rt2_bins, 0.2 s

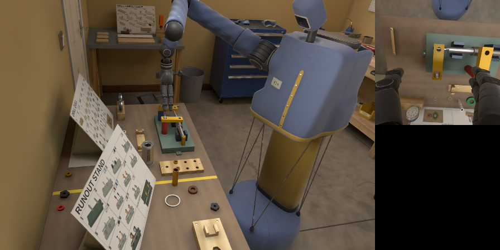R 607 -393 160, -1 0 -100, 38 92 -1, 152, tips 0 -92 177, 15 90 178, -15 90 178. Base. Camera 1328 717 845, -53 -66 -53, -81 58 8

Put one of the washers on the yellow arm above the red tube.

0 137 127 146 128 128 119 28 128 135 128 128 122 128 128 121 128 128 128 128
